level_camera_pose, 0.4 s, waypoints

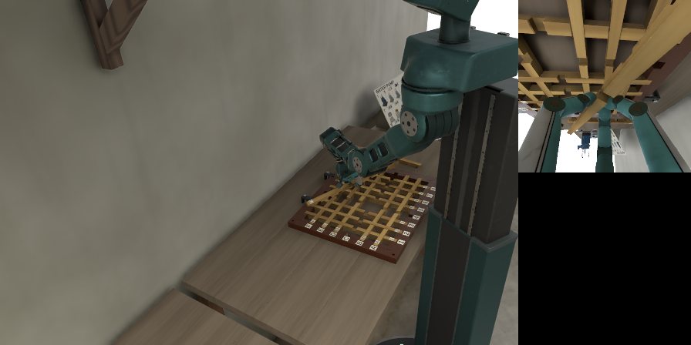R 260 966 1442, 22 88 42, -50 -27 82, 7, tips 0 -23 152, 5 3 151, -5 3 151. Base. Camera 1072, -6 52 85, 99 12 0
R565742610522588542450473582007t500500500i500500500m500500500 B500500500

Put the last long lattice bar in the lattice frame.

R580750601525591533421499562037t500534480i465479463m536479462
